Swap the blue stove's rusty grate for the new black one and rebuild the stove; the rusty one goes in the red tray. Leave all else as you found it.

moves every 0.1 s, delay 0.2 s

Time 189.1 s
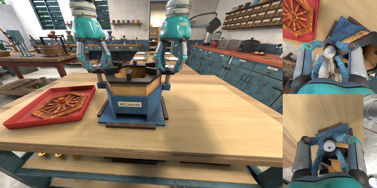C532 R522519327500600500411500454045t500471623i530500623m500529623r470500623e583461287 L461518330500600500523500597045t500530623i530500623m500471623r471500623e397470297 E506532

R500499499500445500500 L500498499501445501500
R500500499500445500500 L500499499500445501500
R500498499500444500500t500505500i495500500m500495500r505500500 L500498499500444500500t500495500i494500500m500504501r505500500
R500498499500445500500 L499498499501444500500
R500498498500445500500t500505500r505500500e500500500 L499499499501445500500t500495500r505500500
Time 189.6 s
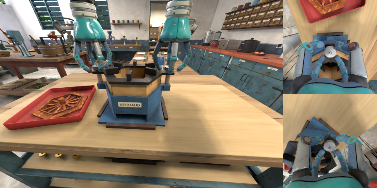C532 R522519327500600500494500400045t500471623i530500623m500529623r470500623e583462287 L461519330500600500428500569045t500530623i530500623m500471623r471500623e398470297 E506532

R500499498500445500500t500505500i495500500m500495500r505500500 L500499499500445500500t500495500i494500500m500505500r505500500
R500499499500457500500t500505500i495500500m500495500r505500500 L500498499500457500500t500495500i494500500m500506500r505500500
R500499499500479500500t500505500m500495500r505500500 L500498499500479500500t500495500i494500500m500506500r505500500
R500498499t500505500i495500500m500495500r505500500 Lt500495500i494500500m500506500r506500500
Rt500500499i495500500m500495500r505500500 Li494500500m500506500r501500500
